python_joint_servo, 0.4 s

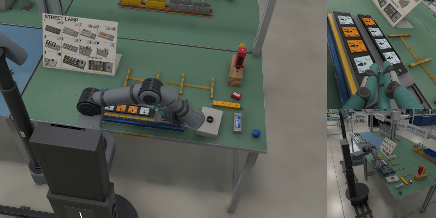R joints -8 97 59 76 -7 122 -81, 384 -233 104, 57 68 -47, 58 8 81, 11. Torso joints 686. Base. Camera -779 -404 1453, 65 7 -76, 15 -99 3
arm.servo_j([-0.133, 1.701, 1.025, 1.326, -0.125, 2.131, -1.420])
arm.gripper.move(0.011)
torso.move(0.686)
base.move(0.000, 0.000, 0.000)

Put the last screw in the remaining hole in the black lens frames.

arm.servo_j([0.048, 1.564, 1.203, 1.312, -0.181, 2.288, -2.004])
arm.gripper.move(0.008)
torso.move(0.684)
